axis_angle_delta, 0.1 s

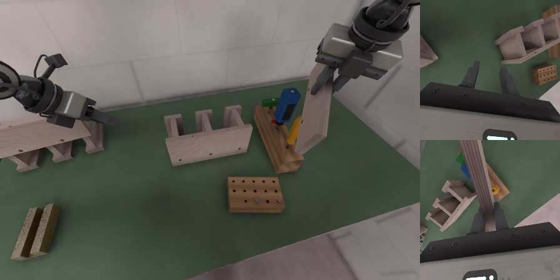R 459 -246 301, 23 5 -97, -35 -93 -13, 18. L 455 273 209, 40 -38 -84, -38 -90 23, 42. Base. Head 0 50. Camera 117 0 535, 64 1 -77, 1 -100 0

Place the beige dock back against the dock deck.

right position: 0.6 4.6 -0.6; rotation: 0.48 -0.17 -0.86 9.6; gripper: 0.0
left position: -0.3 -1.1 0.5; rotation: -0.67 0.55 0.50 10.0
base: 0.0 0.0 0.0
head: 0.1 0.0
